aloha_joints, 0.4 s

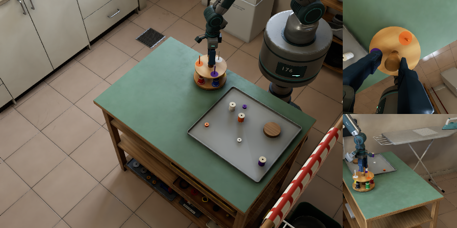R joints 61 28 118 0 35 -167, 255 -412 978, 0 1 -100, -96 -26 0, 43. Torso joints 247. Base. Camera 1568 -211 2331, -55 -18 -81, -26 96 -4
[1.072, 0.484, 2.056, 0.001, 0.607, -2.909, 0.48, 0.247, 0.000, 0.000, 0.000]

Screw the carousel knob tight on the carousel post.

[1.070, 0.488, 2.049, -0.002, 0.611, -2.933, 0.22, 0.247, 0.000, 0.000, 0.000]
